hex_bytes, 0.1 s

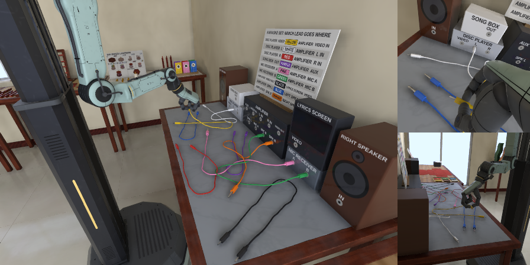R -82 440 1059, -16 95 27, 98 13 13, 0, tips 23 45 127, 25 68 130, 8 54 76, -14 52 67. Base. Camera 1310, -3 49 87, 100 6 0

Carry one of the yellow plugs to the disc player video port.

81F82580579582790BFFF800800800800800800800800800800800800800800800
